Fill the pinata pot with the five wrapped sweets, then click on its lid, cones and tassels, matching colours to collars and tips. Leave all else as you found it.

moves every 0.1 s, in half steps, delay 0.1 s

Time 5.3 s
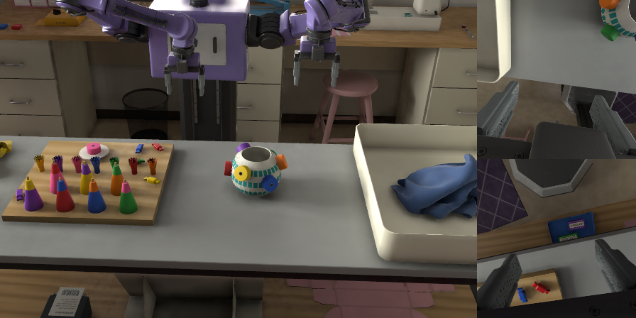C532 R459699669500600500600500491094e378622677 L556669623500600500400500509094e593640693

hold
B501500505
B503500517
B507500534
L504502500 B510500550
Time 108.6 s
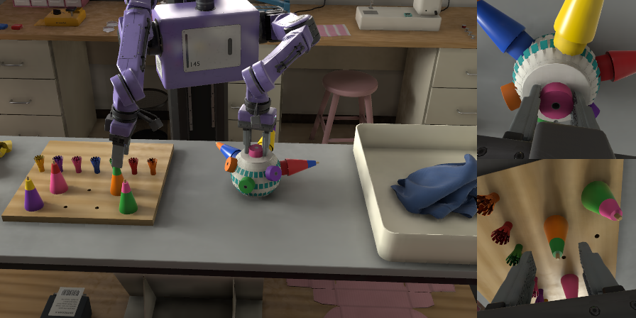C532 R421702575480598502491500400055e434611649 L514704586500600499593500463041e549645663

hold
hold
hold
hold
R498532500 L500504500
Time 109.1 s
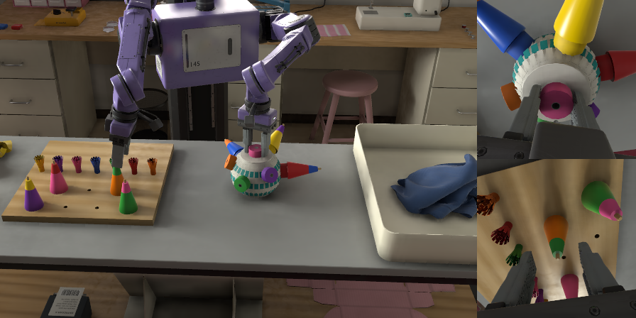C532 R421702575480598502491500400055e434611649 L514704586500600499590500456041e549645663

R494564501 L500508500
R488594502
R484602502
R484586500
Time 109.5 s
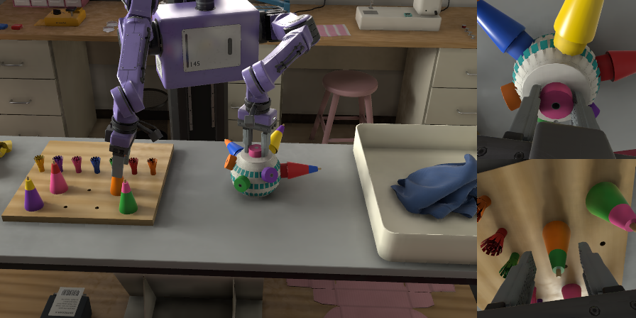C532 R420715576480598502491501400055e434615644 L514704586500600499590500456041e549645663

R488562501
R494534501
hold
hold
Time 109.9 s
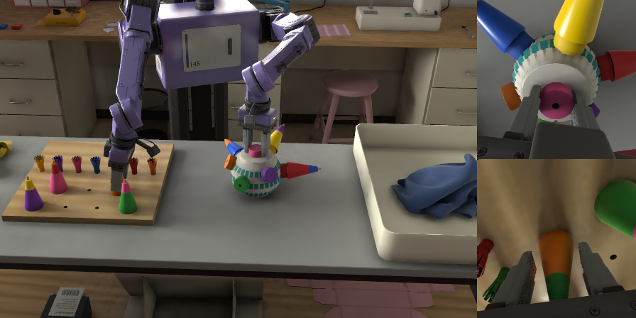C532 R418723576480598502491500400055e434619641 L514704586500600499590500456041e549645663

R500502498500500500481
hold
hold
hold
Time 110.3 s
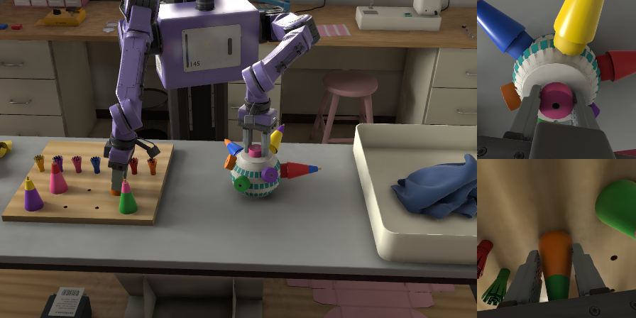C532 R418723576480598502491500400039e434619641 L514704586500600499590500456041e549645663

R500496500
R500478500500500500497
R502458500
R510440499499500490500
R520434500499498478500
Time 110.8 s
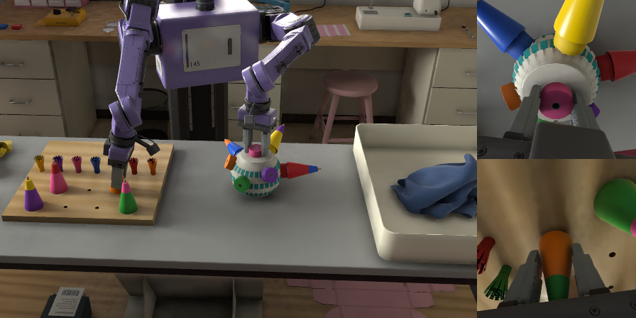C532 R418719576480598502491500400039e434616643 L514704586500600499590500456041e549645663

R538438505498498466500
R551444508497498457500
R567452512498498453500
R575460515498498453500
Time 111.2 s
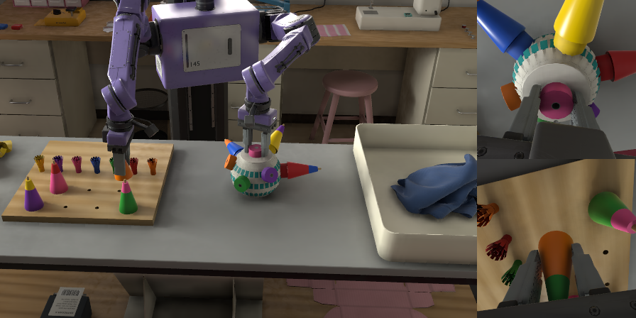C532 R424709577499600500492500400039e424609648 L514704586500600499590500456041e549645663

R579468516498496453500
R580474518498496453500
R582478518498498453500
R584482519500498454500
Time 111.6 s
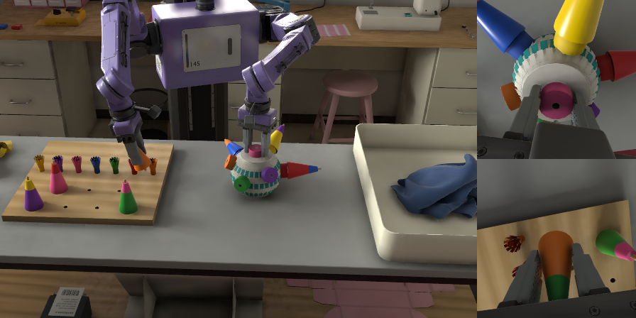C532 R437704580525597499495501400039e414606651 L514704586500600499590500456041e549645663

R584484519500498454500
R584486519498498453500
R582490520498498451500
R582492520498498451500
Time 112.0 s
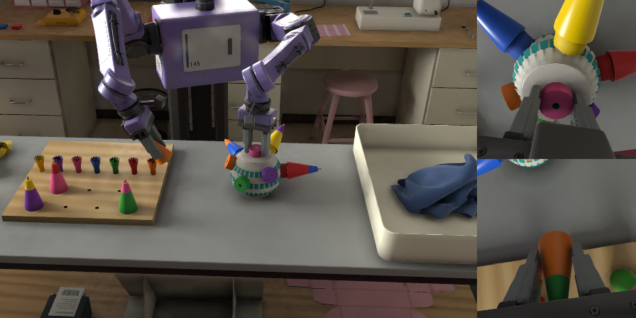C532 R451701583549587499496501400039e404608651 L514704586500600499590500456041e549645663

R580496520498498453500
R580498518498498453500
R581504514497498455500
R573508509499498460500
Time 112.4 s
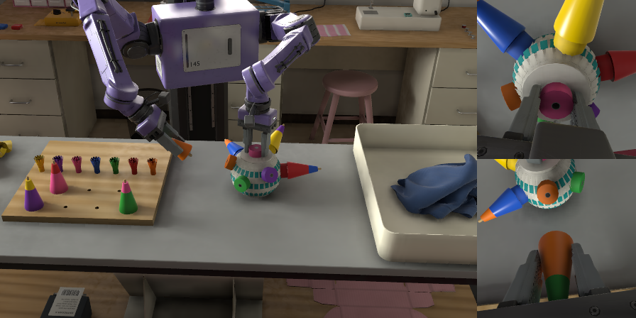C532 R465700587571571499498501400039e393614647 L514704586500600499590500456041e549645663

R552508504499498472500
hold
hold
hold
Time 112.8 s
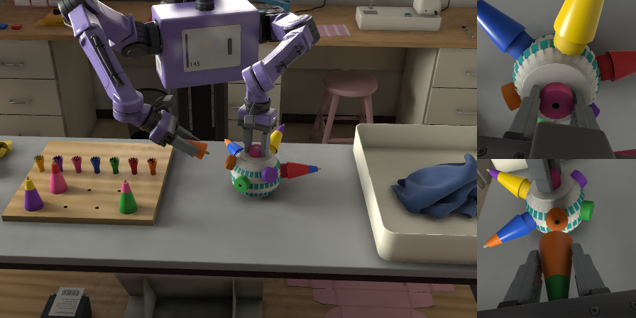C532 R473701588581559500499500400039e390620644 L514704586500600499590500456041e549645663

hold
R500502500
hold
R512508498
R533516490502498500500
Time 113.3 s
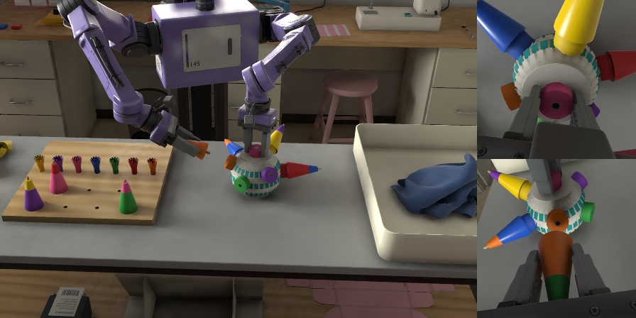C532 R473702588581559500499500400039e390620644 L514704586500600499590500456041e549645663

R554526489502496500500
R566530490
R559528495
R545520497
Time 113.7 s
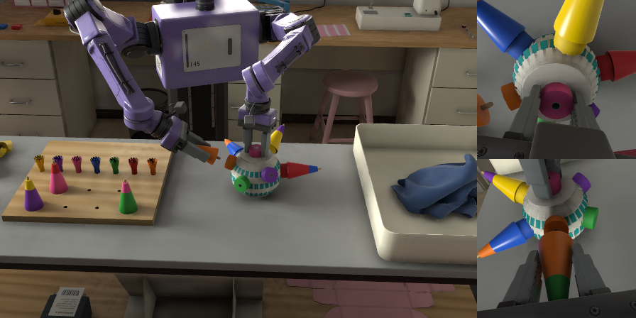C532 R483706587581559502501501400039e397624638 L514704586500600499590500456041e549645663

R532514498
R526510499
R524512501
R520510500
